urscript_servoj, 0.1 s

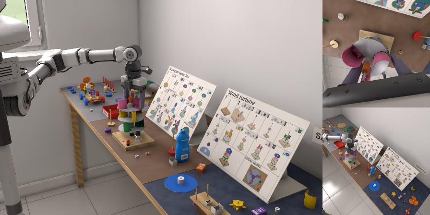R joints -37 99 81 102 79 96 -70, 720 -126 183, 0 0 -100, 7 -100 0, 77. Torso joints 595. Base. Camera -275 -1141 698, 71 61 -35, 65 -76 0
servoj([-0.6486, 1.7360, 1.4205, 1.7794, 1.3775, 1.6812, -1.2245])
rq_move(77)
set_torso([0.595])
set_base([0.000, 0.000, 0.0000])

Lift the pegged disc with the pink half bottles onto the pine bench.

servoj([-0.6489, 1.7354, 1.4216, 1.7798, 1.3786, 1.6800, -1.2248])
rq_move(102)
